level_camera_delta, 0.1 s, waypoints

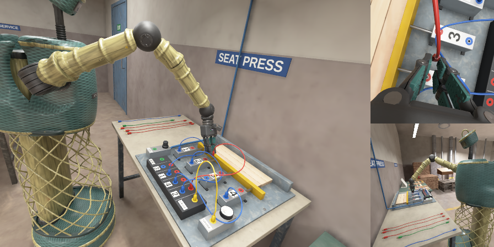R 207 514 898, 21 92 -34, -85 0 -52, 14. Base. Camera 649, 5 38 92, 99 -12 0

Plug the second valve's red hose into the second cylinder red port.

R499499500500500500486 B500500500
